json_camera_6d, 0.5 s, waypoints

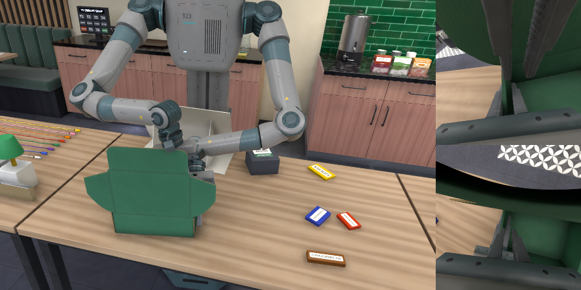R -104 148 948, 16 91 39, -99 13 11, 20. L -74 248 971, 2 91 -41, -100 5 8, 18. Base. Camera 724, 4 -87 -48
{"right": {"position": [-0.104, 0.148, 0.948], "rotation": [-0.046, 0.404, -0.914, -0.985, 0.133, 0.108], "gripper": 0.020}, "left": {"position": [-0.074, 0.248, 0.971], "rotation": [-0.097, -0.402, -0.910, -0.995, 0.053, 0.082], "gripper": 0.018}, "base": [0.000, 0.000, 0.000]}

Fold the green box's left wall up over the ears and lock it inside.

{"right": {"position": [-0.077, 0.150, 0.945], "rotation": [-0.040, 0.439, -0.898, -0.978, 0.165, 0.124], "gripper": 0.020}, "left": {"position": [-0.073, 0.249, 0.971], "rotation": [-0.110, -0.397, -0.911, -0.994, 0.070, 0.089], "gripper": 0.015}, "base": [0.000, 0.000, 0.000]}
